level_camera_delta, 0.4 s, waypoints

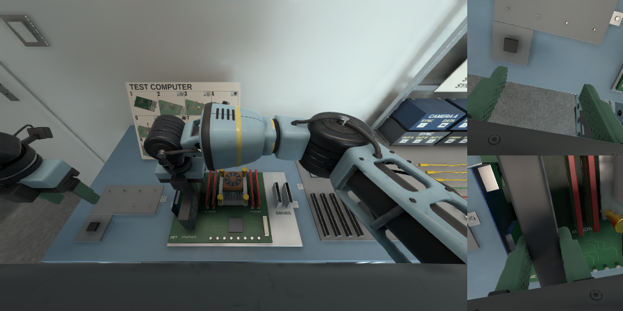R -130 421 223, 0 100 0, 100 0 0, 29. L -375 346 158, 1 100 0, 100 -1 -1, 78. Base. Head 0 50. Camera 524, 0 77 64, 100 0 0

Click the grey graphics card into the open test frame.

R500507499500500500471 L500500500 E500500
